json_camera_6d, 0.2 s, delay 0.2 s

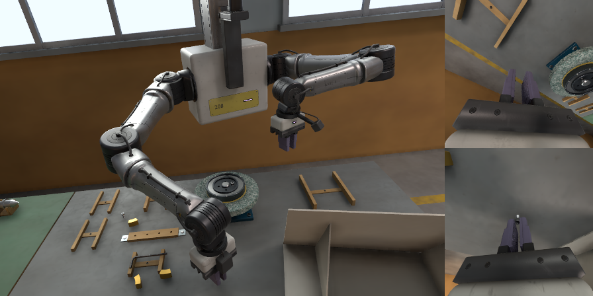R -13 300 668, 9 86 49, 73 -40 55, 8. L 205 -11 889, 9 86 49, -84 33 -42, 16. Base. Camera 627, -9 -86 -49
{"right": {"position": [-0.013, 0.300, 0.668], "rotation": [-0.672, -0.311, 0.672, 0.734, -0.395, 0.552], "gripper": 0.008}, "left": {"position": [0.205, -0.011, 0.889], "rotation": [0.528, 0.378, -0.761, -0.844, 0.333, -0.420], "gripper": 0.016}, "base": [0.000, 0.000, 0.000]}

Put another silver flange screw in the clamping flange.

{"right": {"position": [-0.011, 0.227, 0.675], "rotation": [-0.756, -0.263, 0.599, 0.648, -0.430, 0.629], "gripper": 0.000}, "left": {"position": [0.205, -0.011, 0.888], "rotation": [0.528, 0.378, -0.761, -0.844, 0.333, -0.420], "gripper": 0.016}, "base": [0.000, 0.000, 0.000]}
